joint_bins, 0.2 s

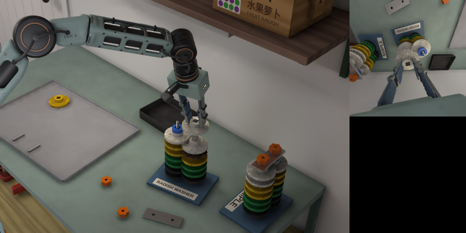R joints 0 46 -33 68 38 62 127, 688 -167 264, 28 7 -96, -28 96 -1, 32. Torso joints 424. Base. Camera -165 -939 1116, 57 57 -59, 71 -70 0

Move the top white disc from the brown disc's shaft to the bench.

123 113 128 142 123 130 118 0 128 128 128 128
